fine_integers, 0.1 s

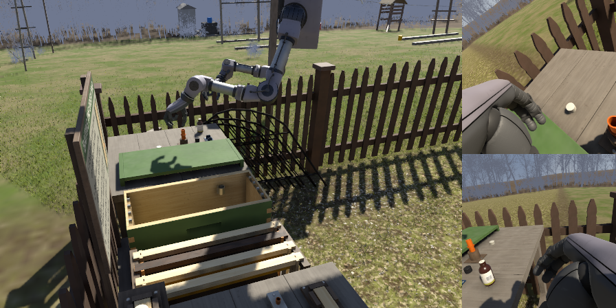R 496 -39 127, -19 68 -71, 92 37 11, 48, tips 15 15 124, 23 79 125, 5 78 125, -11 40 66, -27 37 60. L 530 468 163, 0 0 -100, -99 -17 0, 40, tips 15 -19 124, 23 -74 125, 5 -74 125, -11 -40 67, -27 -37 59. Base. Camera -40 1861 783, 19 -86 -47, -98 -21 -1
49650,-3883,12684,-13358,-20804,-6726,4818,1521,1531,12403,2339,7886,12499,500,7814,12501,-1131,4020,6616,-2701,3747,5952,53002,46752,16288,23989,-20228,-15,4031,1537,-1901,12417,2295,-7420,12500,500,-7445,12494,-1130,-4014,6654,-2703,-3749,5904,0,0,0

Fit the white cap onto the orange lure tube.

49818,-3716,12744,-13347,-20805,-6748,4801,1526,1467,12407,2350,7870,12477,500,7850,12495,-1139,4034,6608,-2731,3743,5982,53175,46907,16458,24011,-20240,-13,4030,1544,-1897,12414,2277,-7428,12498,500,-7453,12490,-1133,-4022,6655,-2731,-3750,5875,1793,2441,-635
